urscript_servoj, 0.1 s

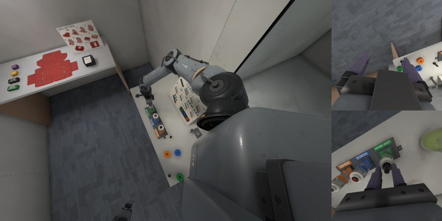R joints 49 56 -96 64 -44 -3 -103, 395 -498 169, 0 0 -100, 36 -93 -1, 30. L joints -20 2 -3 122 3 -102 1, 315 235 314, 0 0 -100, 0 -100 0, 94. Torso joints 762. Base. Head -80 66. Camera 170 -58 1072, 7 -40 -91, -98 -18 0
servoj([0.8513, 0.9779, -1.6732, 1.1123, -0.7693, -0.0510, -1.8025]) # right
rq_move(174) # right
servoj([-0.3421, 0.0315, -0.0576, 2.1317, 0.0477, -1.7886, 0.0182]) # left
rq_move(0) # left
set_torso([0.762])
set_base([0.000, 0.000, 0.0000])
set_head([-1.3942, 1.1529])

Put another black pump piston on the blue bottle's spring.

servoj([0.8803, 1.0362, -1.6600, 1.2110, -0.8084, -0.0828, -1.7785]) # right
set_base([0.000, 0.000, -0.0001])
set_head([-1.3924, 1.1528])
